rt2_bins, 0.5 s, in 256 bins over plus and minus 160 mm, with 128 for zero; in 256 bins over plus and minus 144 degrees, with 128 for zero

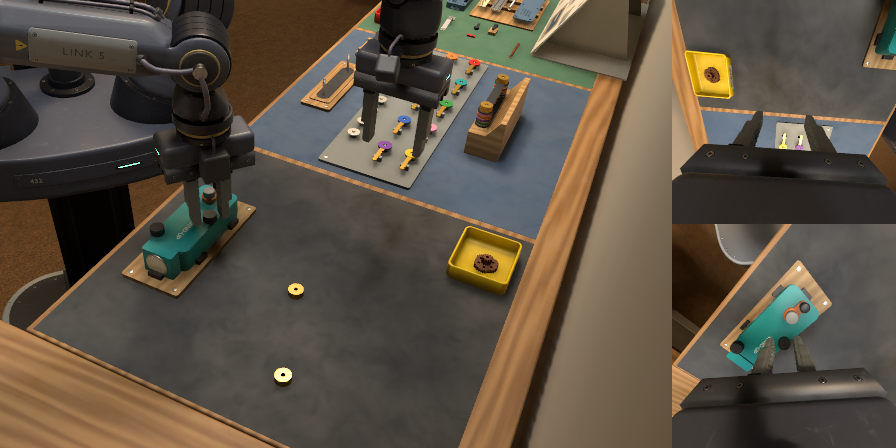R 431 125 58, 0 0 -100, -6 100 0, 26. L 450 373 132, 0 0 -100, -74 -67 0, 60. Base. Camera 1118 -32 643, -68 34 -65, 39 92 7

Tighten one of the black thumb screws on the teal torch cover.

0 128 128 128 128 128 129 231 128 128 128 128 128 128 116 128 128 128
